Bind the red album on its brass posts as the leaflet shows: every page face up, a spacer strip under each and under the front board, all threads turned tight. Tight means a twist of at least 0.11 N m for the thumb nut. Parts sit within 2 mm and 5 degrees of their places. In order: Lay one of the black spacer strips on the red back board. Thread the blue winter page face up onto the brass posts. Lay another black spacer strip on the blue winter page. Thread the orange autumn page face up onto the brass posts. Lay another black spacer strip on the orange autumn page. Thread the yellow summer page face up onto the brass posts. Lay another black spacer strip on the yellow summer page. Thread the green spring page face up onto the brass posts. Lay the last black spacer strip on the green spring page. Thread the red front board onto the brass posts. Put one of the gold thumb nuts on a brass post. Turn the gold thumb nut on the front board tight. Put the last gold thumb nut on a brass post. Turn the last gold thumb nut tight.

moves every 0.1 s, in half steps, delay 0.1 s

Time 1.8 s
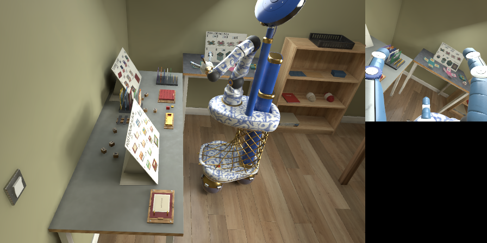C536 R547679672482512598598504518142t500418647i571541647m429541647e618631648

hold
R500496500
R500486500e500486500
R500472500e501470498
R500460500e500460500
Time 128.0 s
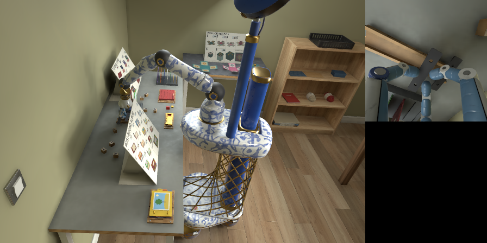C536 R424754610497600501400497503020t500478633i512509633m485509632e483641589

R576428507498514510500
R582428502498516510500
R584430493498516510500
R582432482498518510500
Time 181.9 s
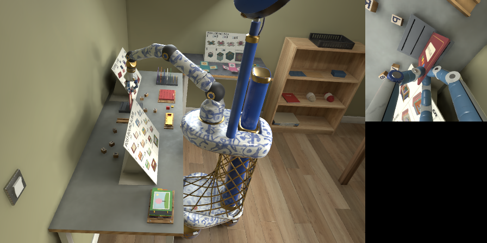C536 R424730654490600502400490501000t500490646i506504645m495504646e492640608

R500488500
R501488498
R501488498
R500488500
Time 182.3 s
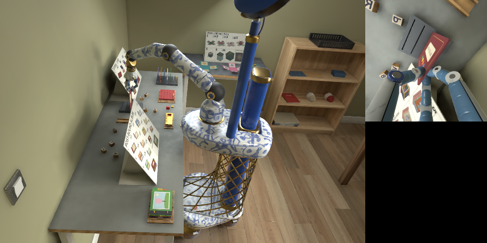C536 R424728654490600502400490501000t500490646i506504645m495504646e492639608

R500488500
R502488501
hold
R500498500
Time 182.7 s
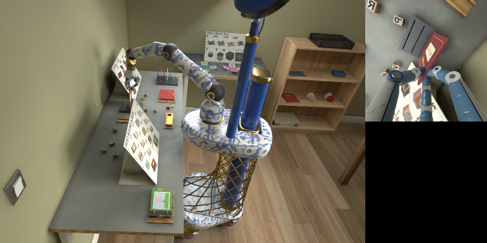C536 R424725654490600502400490501000t500490646i506504645m495504646e493638607

hold
hold
R507484494499502497500
R515470487498502495500t500518489i478487483m522486482
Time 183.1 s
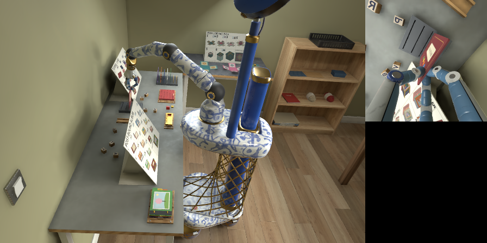C536 R424725654491600502400491501000t500490646i506504645m495504646e493638607

R532464468499506488500t500520488i477487481m524486480
R548462451497510481500
R561464437498512475500
R569470428495514472500
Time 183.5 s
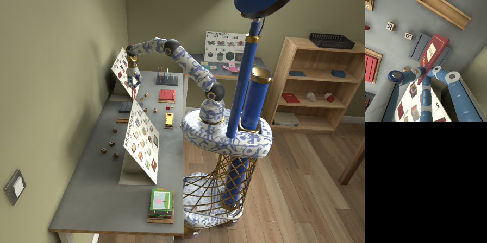C536 R432717646500600500400500506000t500490646i506504645m495504646e495630602

R573472423493514471500
R574474421493514471500
R571476420491516470500
R567478418490518469500
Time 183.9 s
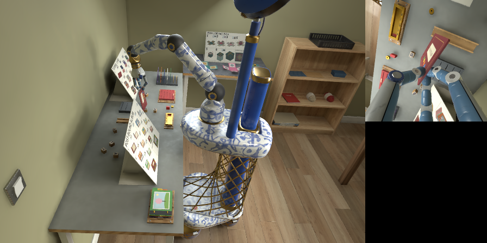C536 R448712629520598495403520517000t500490646i506504645m495504646e499620593

R564480415489518471500
R561480411488518473500
R558484408485520474500
R554488403485520476500
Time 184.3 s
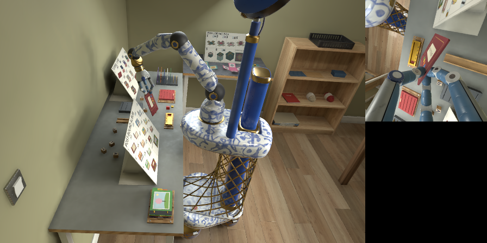C536 R462707609536592483412540527000t500490646i506504645m495504646e503614586

R548492401484522477500
R543496399485524480500
R536500398485524480500
R531504396484524482500
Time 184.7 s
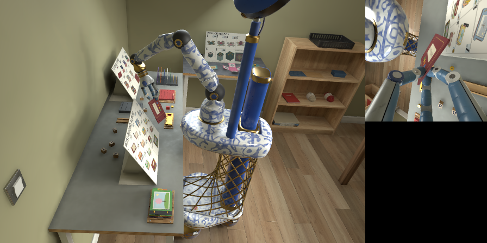C536 R472706587545583467425555536000t500490646i506504645m495504646e506610581

R529508395483526484500
R529510395484526486500
R527512394483526488500
R525514393483526488500
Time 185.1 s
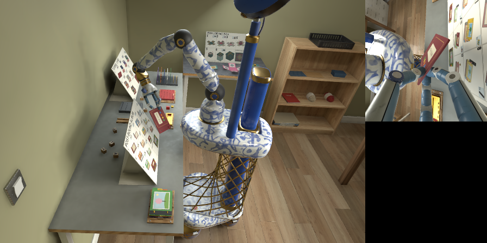C536 R479708564546573450438567541000t500490646i506504645m495504646e508608577

R525516395484526486500
R527520394484526486500
R529522395483526488500
R528522397483526488500
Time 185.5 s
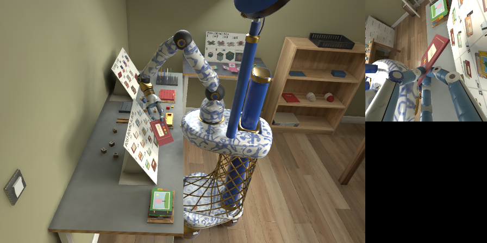C536 R484712540542563434453577543000t500490646i506504645m495504646e508608574

R528524397483526488500
R527526398485526489500
R528530398485526489500
R527534398483526488500
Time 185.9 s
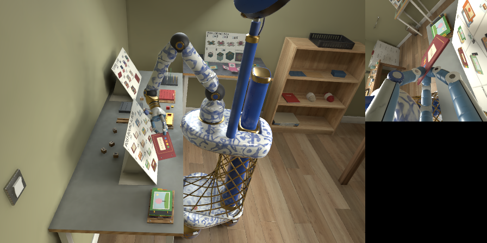C536 R490717517533551421468585541000t500490646i506504645m495504646e504611570

R524538401483526488500e453544477
R524542401483526490500
R521546402483526490500
R518550405484524491500
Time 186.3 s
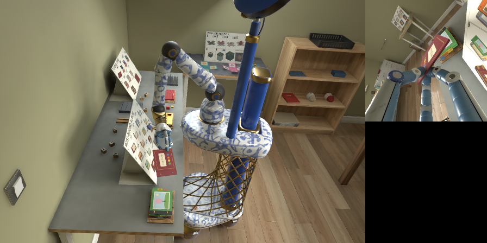C536 R495725494522538410483592534000t500490646i506504645m495504646e494621566

R517556407484524491500
R514560410483526490500
R508560423484524491500
R504554436487520494500
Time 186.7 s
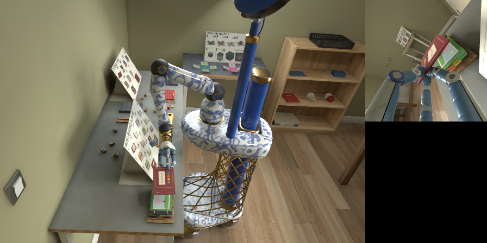C536 R498737474510525404495597524000t500490646i506504645m495504646e481642558

R502542455491516496500e484574462
R501528472493510497500e492550474
R499516487496506498500e496528489
Re499510497
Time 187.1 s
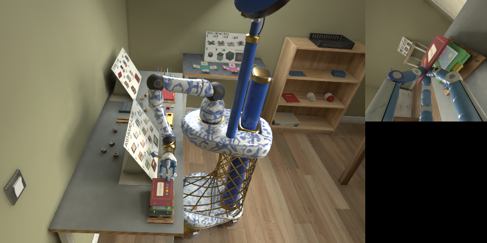C536 R499745465502518402500598518000t500490646i506504645m495504646e477658551

hold
hold
R502506490
R503512479496500500500
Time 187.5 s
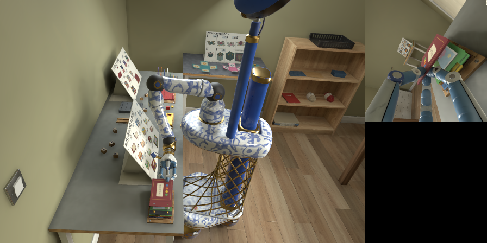C536 R498745465501518402501598518000t500490646i506504645m495504646e477659550

R502516475494502499500
R501516478494502499500
R501516487
R502514496
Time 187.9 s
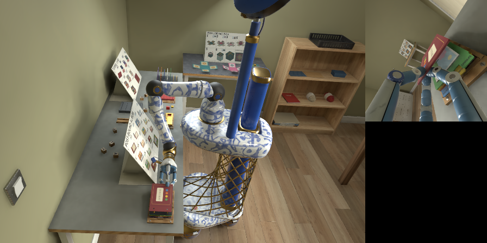C536 R499749460500514401501599514000t500490646i506504645m495504646e476666548

R500512500
R500512500
R500508500504500500500
R500504500506500501500
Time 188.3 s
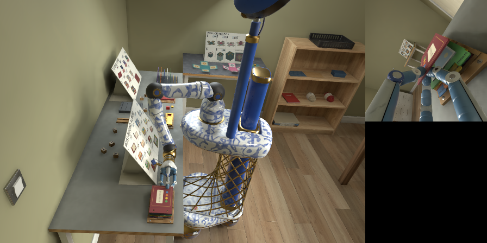C536 R499752459500514401501599514000t500490646i506504645m495504646e476669547

hold
hold
R500500500
hold
hold
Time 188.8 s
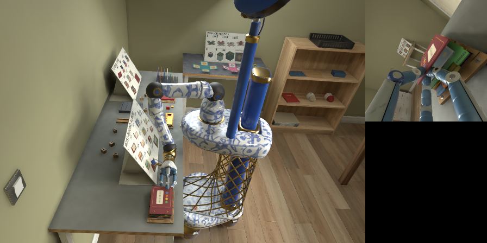C536 R499752459500516401501599516000t500490646i506504645m495504646e476668546

hold
R500502500506500501500
R501504503512500499500
R501504503513500499500
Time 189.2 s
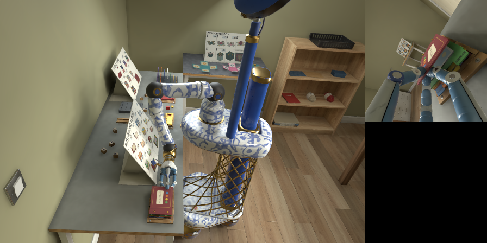C536 R499752459500518402501598518000t500490646i506504645m495504646e476667546

R500504500511500500500t500515492i482489487m518489486
R502502501506500501500t500505497i494496496m507496496
Rt500499500i501500500m499500500
Rt500499500i501500500m499500500
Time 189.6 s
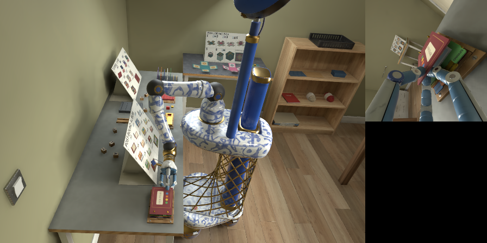C536 R499754460500525403501597525000t500490646i506504646m495504646e477663545

Rt500499500i501500500m499500500
Rt500498499i501501499m498501499
Rt500497499i502501499m497501499
hold
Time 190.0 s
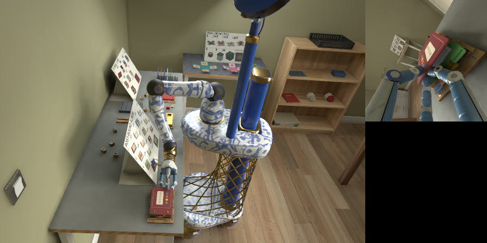C536 R499754460500526403501597526005t500487646i508505646m493505646e477663545

Rt500499500
Rt500501500
R499500502
R499500508502500501500
R498498514
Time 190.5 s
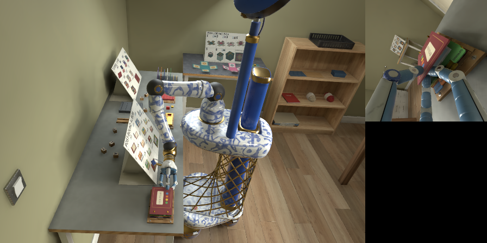C536 R499754460500526403501597526008t500486645i509506645m490506646e477663545

R499498517503500499500
R500498520504498500500
R502494521506498501500
R506484522508498501500
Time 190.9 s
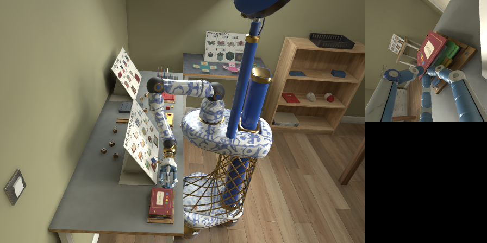C536 R499753464501529404501596529008t500486645i510506645m490506646e477661547

R509466519513494499500t500500501i502501501m498501501
R513450515520492500500t500499501i503501501m497501501
R515444511521490503500
R516448509519490502500i502501501
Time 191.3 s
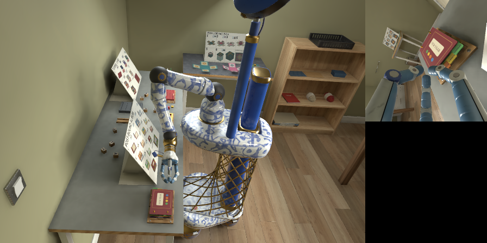C536 R501745468504540408499592540011t500486646i511507646m489507646e481647548

R512462508513494499500t500499500m499501500
R509474504509496500500
R504486502
R502496501503498499500m499500500
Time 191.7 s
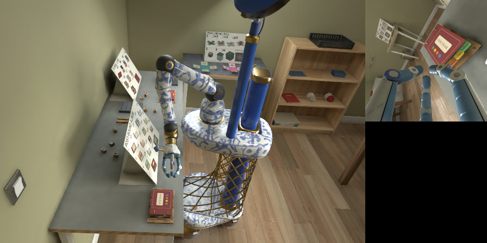C536 R504738470508548413496588548013t500485646i513507647m487508646e488632549

R500500500
hold
Ri501501500
Rt500490504i509505503m492505503
Rt500472506i527516506m473516506
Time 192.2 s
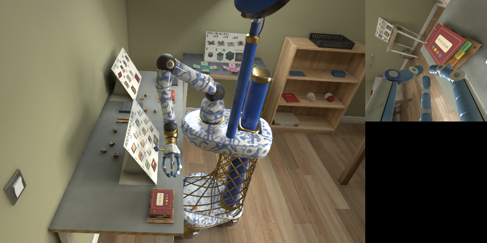C536 R504738470509549413497587549014t500485646i513507647m487508646e489631549

Rt500450504i545526503m455526503
Rt500447497i548527497m452527497
Ri534519494m466519494
Rt500480495m483510495
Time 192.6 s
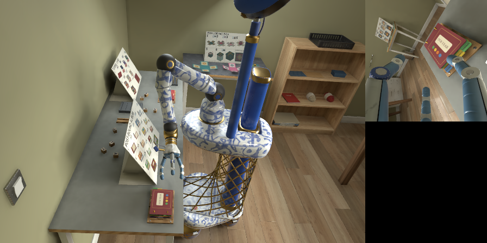C536 R504738470509549413497587548109t500436652i554531652m446531652e489631549

hold
Rt500496499
R499498502t500506500i498499500m502499500
R499490513503502497500t500514500i493496500m507496500
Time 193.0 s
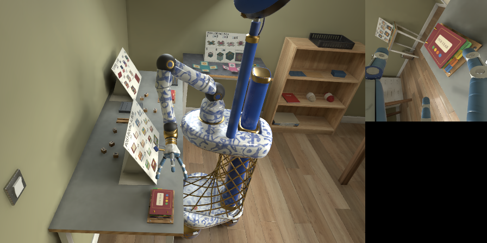C536 R504738470509549413497587548142t500416647i571541647m429541647e489631549

R498480525505504493500i490495500m509495500
R493466541508506486500t500509499i491495499m509495499
R486456555513506482500t500506499i492495499m508495499
R479454572516510479500t500505500i491495500m509495500
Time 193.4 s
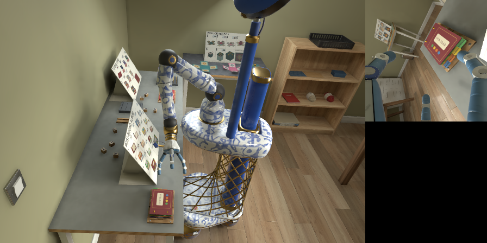C536 R503734475508551415503585552123t500431647i560535647m439535647e492625555

R472456584519512478500t500505500i490494500m510494500
R465462589519514478500t500506500i490494500m510494500
R461470592520518478500t500507500i490494500m510494500
R463476593520520480500t500508500i490494500m510494500
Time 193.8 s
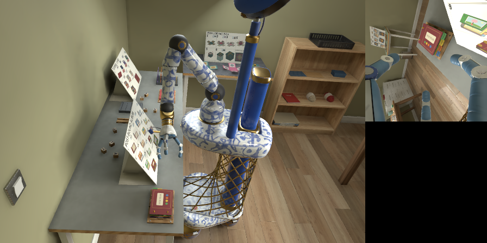C536 R497725493509561421521576561101t500438647i549528647m451528647e505611568

R464480596519520482500t500508500i490494497m510494497
R465484598520520485500t500508500i490494493m510494493
R468488597519522487500t500508500i490494489m510494489
R473492600521524487500t500509499i489494489m511494489
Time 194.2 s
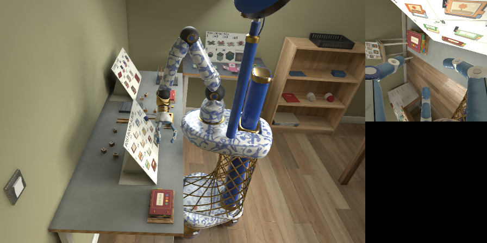C536 R490721511505569428539565565078t500447647i538522645m462522645e517603573

R477494601521524487500t500511493i490495492m510494492
R481498601523524488500t500512490i492495497m509495497
R488500602523524488500t500512488i498499499m503499499
R491502603523524488500t500511492i497498500m503499500
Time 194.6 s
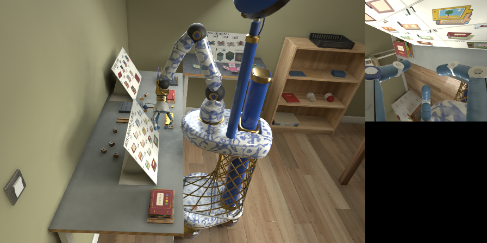C536 R484719536499580439558550564046t500462640i524514633m476514633e525599575

R495506605523524488500t500508496
R498510604524524491500t500506499
R500512603524524491500t500497503i495498498m505497498
R501516601522524490500t500494502i499500500m500499500
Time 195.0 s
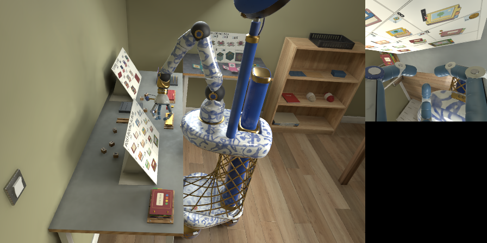C536 R483720559495588453573535559034t500474633i521512633m479513633e530597577

R499524600523524488500t500501499
R492532597525524489500t500506498i502501501
R486542590526524490500m499501500
R474556574526524490500
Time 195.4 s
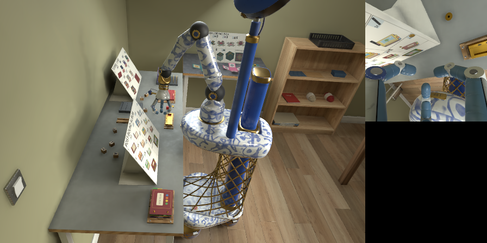C536 R482725581495595468585521548033t500473633i520512633m479512633e527599580

R461566553526524490500
R449574532526522492500
R443580514525522493500
R447574501522518494500
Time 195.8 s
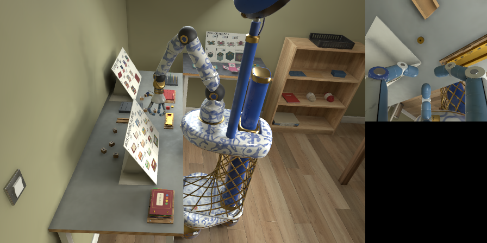C536 R475739594498599486594507535032t500476633i521512633m479512632e511607581

R455562493519514497500
R467544490513510499500
R480528491509506500500
R489514495
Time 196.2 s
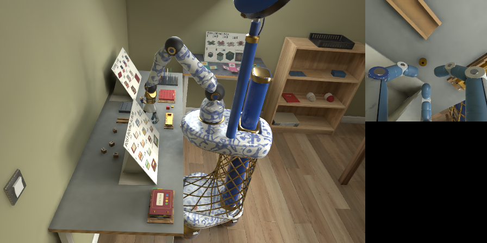C536 R465752594500600498597500524032t500476633i521512633m479512632e497618573

hold
R500500500
hold
hold
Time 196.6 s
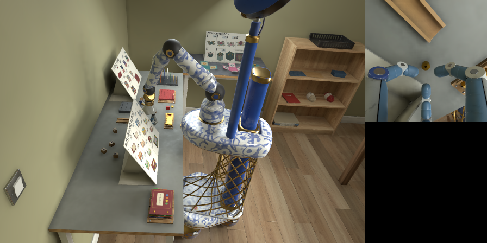C536 R464754593500600500597500523032t500476633i521512633m479512632e495619571

hold
R500510500500496500500t500500499i498499499m501499499
R500520500500492500500t500503498i495497497m504498498
R500530500500488500500t500500499i499499500m501499500
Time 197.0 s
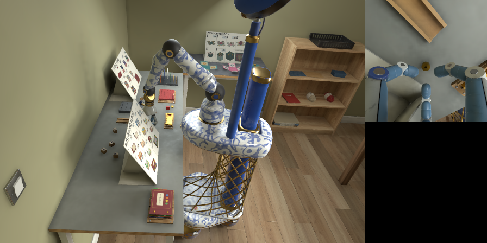C536 R464756593500600500597500525031t500476632i520512632m479512632e495620572

R500534500500486500500t500503499i497498498m504498498
R500528500500490500500t500500501i502501501m499500501
R500522500
R502516501t500499501
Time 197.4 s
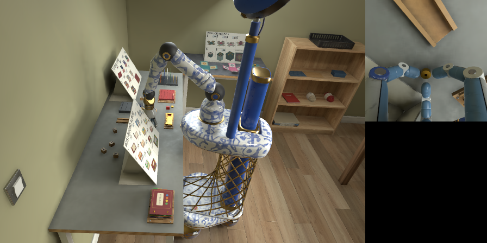C536 R464762593501600500594499533027t500478632i518511631m481510631e491625574

R500512500m499501501
R500506500
R500502500
hold
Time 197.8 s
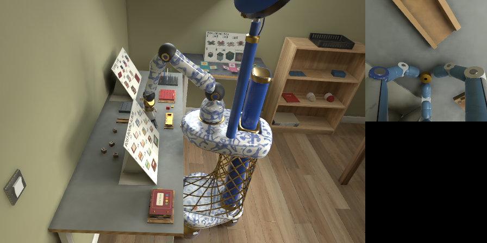C536 R464764593501600500594499533029t500478632i520511632m480511633e490627575

Rt500503500i498499500m502499500
Rt500505500i496498500m504498500
hold
Rt500504500i496498500m504498500
Rt500503500i496498500m504497500
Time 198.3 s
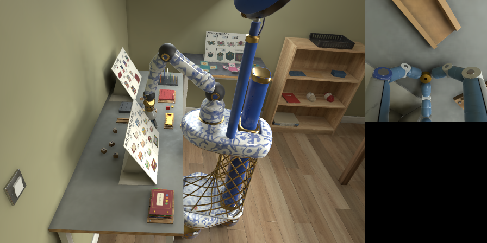C536 R464764593501600500594499533021t500482632i516510632m483510633e490627575

Rt500503500i496498500m504497500
Rt500499500i496498500m500499500
Rt500500499i499499499m502499498
Rt500503498i496497497m506497496
